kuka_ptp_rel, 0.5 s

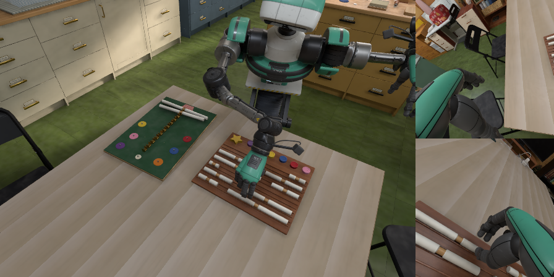R joints 93 7 -71 59 33 -80 67, 733 -24 70, 6 -1 -100, 95 -30 6, 17, tips 15 30 124, 24 63 126, 7 62 126, -10 41 66, -21 39 60. L joints 117 86 -58 119 86 -99 40, 455 367 318, 0 0 -100, -98 -18 0, 96, tips 15 12 123, 21 -106 124, 4 -106 125, -13 -107 122, -28 -104 102. Torso joints 129. Base. Camera 1214 -52 760, -69 -17 -70, -26 97 2

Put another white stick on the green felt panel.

R: PTP_REL {A1 -0.24, A2 -1.29, A3 -0.47, A4 -2.04, A5 -1.02, A6 1.45, A7 0.59}
R: GRIP(17.6)
L: PTP_REL {A1 -0.05, A2 -0.03, A3 -0.05, A4 -0.13, A5 -0.05, A6 0.07, A7 -0.08}
